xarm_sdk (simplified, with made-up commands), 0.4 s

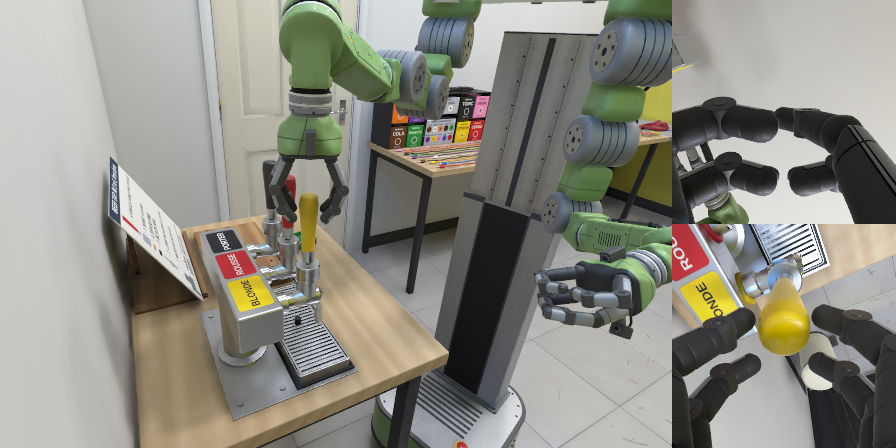R 650 -58 356, 0 -1 -100, -77 64 0, 36, tips 18 -26 146, 18 26 147, -18 25 146, -18 -25 146. L 522 282 292, 92 -36 -16, 40 85 35, 0, tips 0 0 147, 18 -11 108, -18 -11 108, -18 11 108. Base. Camera 1010 352 605, -64 -62 -45, -71 70 4
right.set_servo_cartesian([650.3, -57.6, 356.2, -179.8, -0.2, -130.0])
right.set_gripper_position(243)
right.move_thumb(17.9, -25.9, 146.1)
right.move_index(18.4, 26.2, 146.8)
right.move_middle(-18.4, 25.2, 146.4)
right.move_ring(-18.4, -25.1, 146.3)
left.set_servo_cartesian([521.9, 282.4, 292.3, 115.1, 67.6, 92.0])
left.set_gripper_position(0)
left.move_thumb(-0.2, -0.1, 147.1)
left.move_index(18.4, -11.1, 108.1)
left.move_middle(-18.4, -11.2, 108.0)
left.move_ring(-18.4, 11.4, 108.2)
base.move(0.0, 0.0, 0.0)

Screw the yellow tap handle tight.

right.set_servo_cartesian([634.7, -54.1, 356.0, -180.0, -0.1, -77.5])
right.set_gripper_position(241)
right.move_index(18.4, 25.9, 146.7)
right.move_middle(-18.4, 24.8, 146.5)
right.move_ring(-18.4, -25.4, 146.4)
left.set_servo_cartesian([522.0, 282.2, 292.5, 115.2, 67.5, 92.0])
left.move_index(18.4, -11.7, 108.7)
left.move_middle(-18.4, -11.8, 107.8)
left.move_ring(-18.4, 11.4, 108.7)
